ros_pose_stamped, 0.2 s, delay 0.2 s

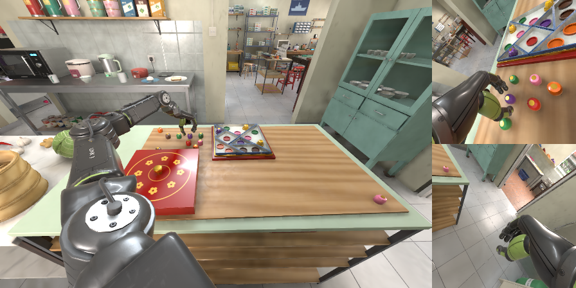R 288 -445 230, 0 0 -100, 97 -25 0, 15, tips 15 32 125, 21 62 125, 4 62 125, -12 62 122, -27 64 109. L 445 644 53, 0 1 -100, -100 9 0, 38, tips 15 -20 125, 24 -73 125, 6 -73 126, -10 -40 66, -22 -39 59. Base. Head 46 37. Camera 80 63 477, 56 57 -60, 71 -70 0
right_pose: {position: {x: 0.2880, y: -0.4447, z: 0.2298}, orientation: {x: -0.792, y: -0.611, z: 0.001, w: 0.001}}
right_gripper: {position: 0.0150}
right_thumb: {thumb_x: 0.0150, thumb_y: 0.0318, thumb_z: 0.1246}
right_index: {index_x: 0.0210, index_y: 0.0616, index_z: 0.1251}
right_middle: {middle_x: 0.0040, middle_y: 0.0620, middle_z: 0.1251}
right_ring: {ring_x: -0.0125, ring_y: 0.0622, ring_z: 0.1219}
right_little: {little_x: -0.0273, little_y: 0.0644, little_z: 0.1095}
left_pose: {position: {x: 0.4453, y: 0.6440, z: 0.0531}, orientation: {x: -0.676, y: 0.737, z: 0.003, w: 0.003}}
left_gripper: {position: 0.0379}
left_thumb: {thumb_x: 0.0151, thumb_y: -0.0204, thumb_z: 0.1248}
left_index: {index_x: 0.0239, index_y: -0.0735, index_z: 0.1255}
left_middle: {middle_x: 0.0062, middle_y: -0.0732, middle_z: 0.1255}
left_ring: {ring_x: -0.0099, ring_y: -0.0400, ring_z: 0.0656}
left_little: {little_x: -0.0217, little_y: -0.0395, little_z: 0.0592}
base: {forward: 0.0000, left: 0.0000, turn_left: 0.000}
head: {pan: 0.795, tilt: 0.649}

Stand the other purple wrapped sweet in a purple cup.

right_pose: {position: {x: 0.2886, y: -0.4446, z: 0.2296}, orientation: {x: -0.792, y: -0.611, z: 0.001, w: 0.002}}
right_gripper: {position: 0.0147}
right_index: {index_x: 0.0210, index_y: 0.0623, index_z: 0.1253}
right_middle: {middle_x: 0.0041, middle_y: 0.0612, middle_z: 0.1256}
right_little: {little_x: -0.0273, little_y: 0.0643, little_z: 0.1095}
left_pose: {position: {x: 0.4514, y: 0.6444, z: 0.0284}, orientation: {x: -0.671, y: 0.741, z: 0.003, w: 0.001}}
left_gripper: {position: 0.0246}
left_thumb: {thumb_x: 0.0152, thumb_y: -0.0283, thumb_z: 0.1239}
left_index: {index_x: 0.0239, index_y: -0.0677, index_z: 0.1245}
left_middle: {middle_x: 0.0062, middle_y: -0.0675, middle_z: 0.1245}
left_ring: {ring_x: -0.0099, ring_y: -0.0400, ring_z: 0.0657}
left_little: {little_x: -0.0215, little_y: -0.0395, little_z: 0.0594}
base: {forward: 0.0001, left: -0.0001, turn_left: 0.000}
